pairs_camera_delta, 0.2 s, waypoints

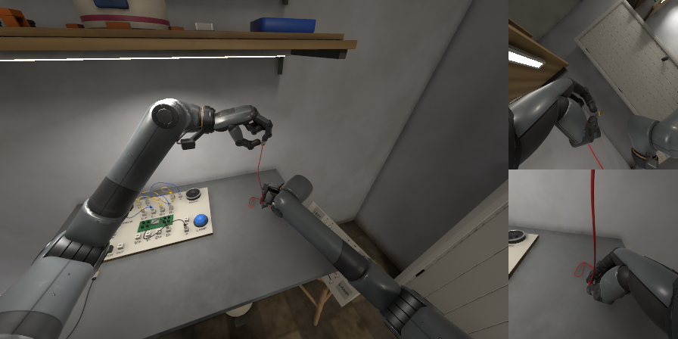R 39 140 691, -42 74 52, 7 -55 84, 0, tips 16 41 122, 24 57 125, 6 47 121, -13 40 60. L 25 -77 453, 66 52 54, -73 62 30, 0, tips 17 -33 107, 25 -55 110, 6 -45 65, -13 -42 58. Base. Head 0 36. Camera 1469, 0 -81 -59

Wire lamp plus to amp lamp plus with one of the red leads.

R: position x=+1 y=-1 z=-1 rotation rx=+0.0 ry=+0.3 rz=-0.1 thumb thumb_x=+4 thumb_y=+21 thumb_z=-10 index index_x=-1 index_y=-16 index_z=-6 middle middle_x=+0 middle_y=-6 middle_z=-4 ring ring_x=+0 ring_y=+0 ring_z=-2 | L: position x=-1 y=+1 z=+1 grip=-1 thumb thumb_x=+1 thumb_y=-4 thumb_z=-2 index index_x=+0 index_y=+3 index_z=-2 middle middle_x=+0 middle_y=+0 middle_z=+0 ring ring_x=+0 ring_y=+0 ring_z=+0 | base forward=+0 left=+0 turn_left=+0.0
